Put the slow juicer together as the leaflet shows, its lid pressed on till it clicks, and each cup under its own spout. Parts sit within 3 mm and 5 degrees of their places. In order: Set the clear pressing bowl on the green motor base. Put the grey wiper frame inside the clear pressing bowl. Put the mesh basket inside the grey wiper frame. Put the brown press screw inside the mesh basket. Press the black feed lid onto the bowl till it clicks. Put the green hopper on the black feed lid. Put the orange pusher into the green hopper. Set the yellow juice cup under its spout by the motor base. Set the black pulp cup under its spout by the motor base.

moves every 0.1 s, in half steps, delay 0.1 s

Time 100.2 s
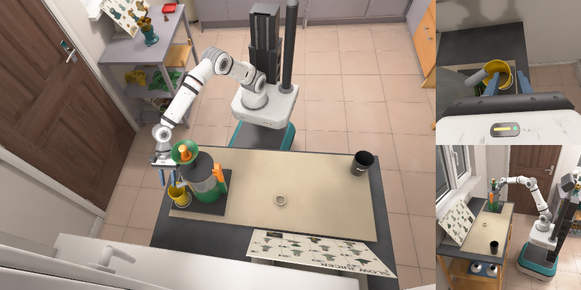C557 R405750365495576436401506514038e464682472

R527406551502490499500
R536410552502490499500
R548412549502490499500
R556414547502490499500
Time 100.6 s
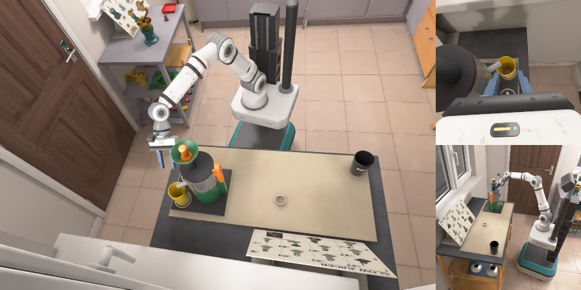C557 R411730376500577436400506507038e471674483

R563420544500490500500
R569426542500490500500
R579432540502490499500
R584436537502490499500
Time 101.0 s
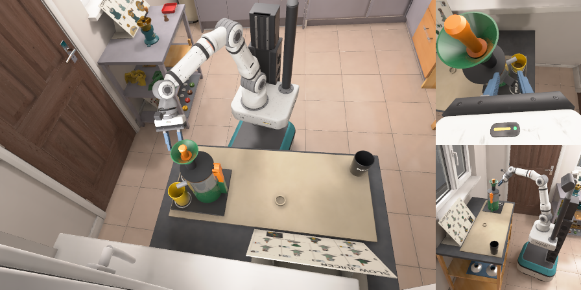C557 R425713386504577436400506500038e482668494

R590442535502490499500
R594448530502490499500
R599454526500490500500
R601460525500490500500
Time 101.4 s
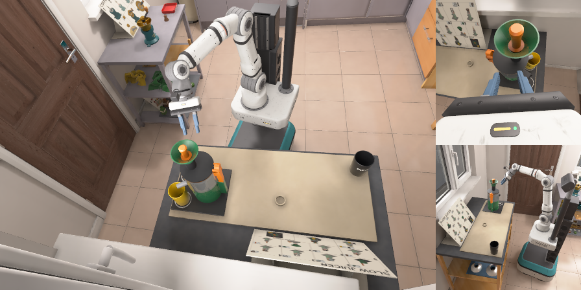C557 R444700394509577437400506493038e493664505

R604466522502490499500
R607472518502490499500
R608478518500490500500
R609480515500490500500
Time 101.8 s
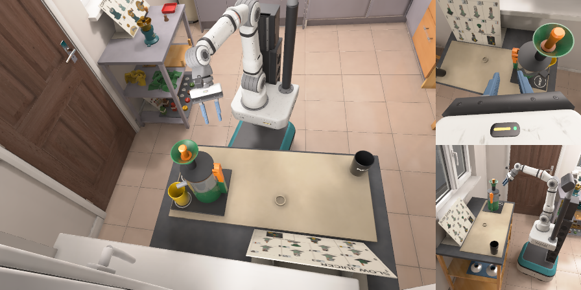C557 R467692399513578438401506486038e501663516

R610486512502490499500
R611492508502490499500
R612498507499488498500
R614502504499488498500
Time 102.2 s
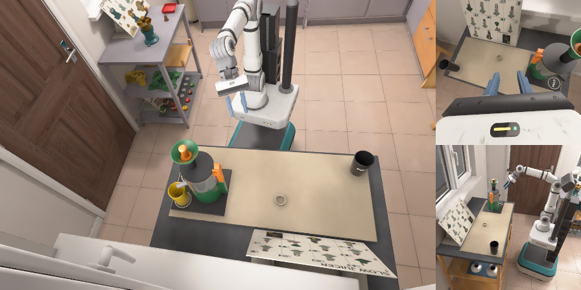C557 R491689402517578440402505479038e505663525

R613506503502490499500
R611510499500490500500
R612516496499490498500
R611522494499490498500
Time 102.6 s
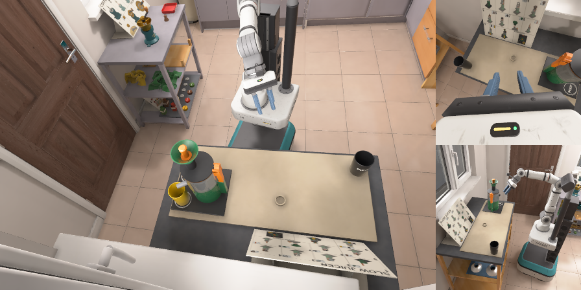C557 R516691403522578442404505471038e503663528

R610528493502490499500
R608532492502488499500
R606536488499488498500
R605542486499490498500
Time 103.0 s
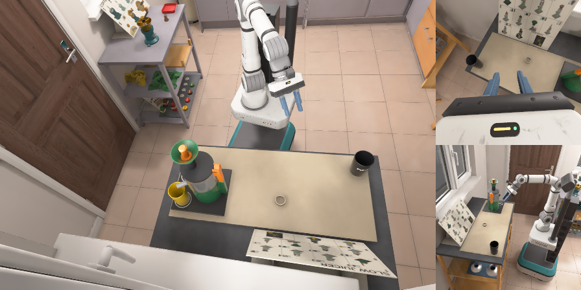C557 R540697402526579444407505464038e501663524

R602548483500490500500
R599554480500490500500
R596558479502490499500
R592564477502490499500
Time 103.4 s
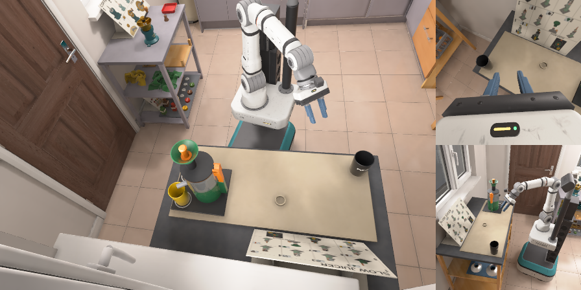C557 R562706399530579446410505458038e505663515

R587570475499488498500
R580574473499488498500
R575578471500490500500
R571584468500490500500
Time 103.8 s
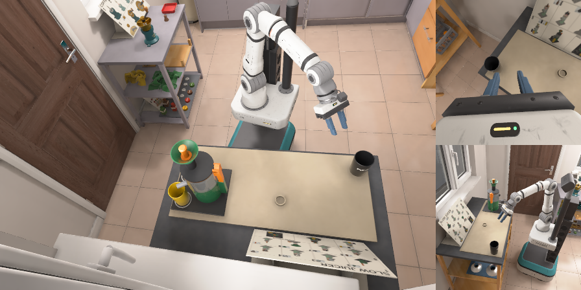C557 R581721395534579449413506451038e512664503

R562588468500490500500
R553588468502490499500
R544580470501492497500
R533568475499494498500
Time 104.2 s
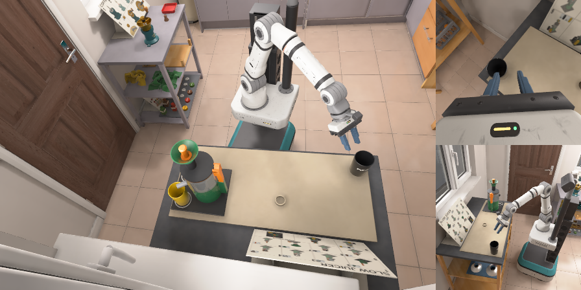C557 R595740388537580452417506445038e522669489

R519550483500494500500
R512532488500496500500
R506516493
hold
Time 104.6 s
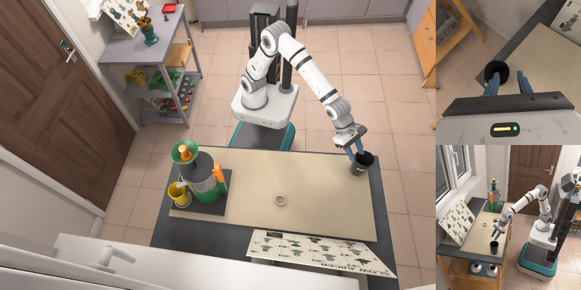C557 R600751384539579454419506441038e527673482

hold
hold
hold
R505518496
R511536491503500501500
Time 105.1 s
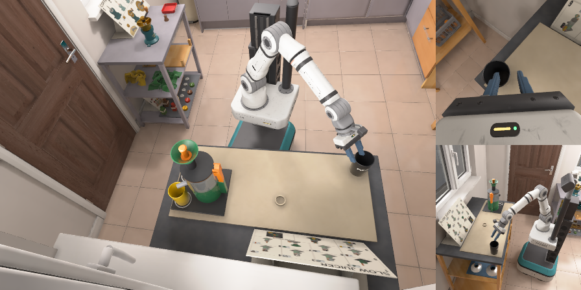C557 R601752383540579453419506441038e528673482

R514544487
R513542485
R513538485
R511534486
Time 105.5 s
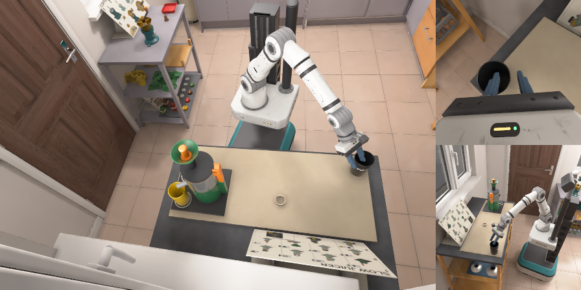C557 R604762380539580455419506442038e531676477

R506518493
R501504497
hold
R500500500500500500462
hold
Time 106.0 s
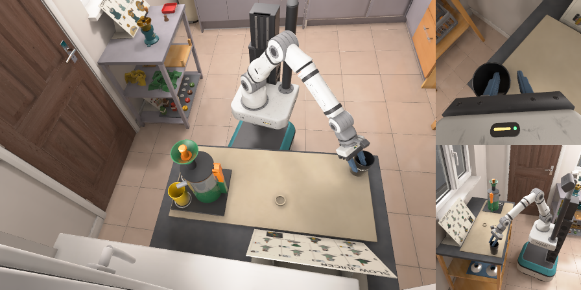C557 R605765379539580454419506441038e533678474

hold
hold
hold
hold
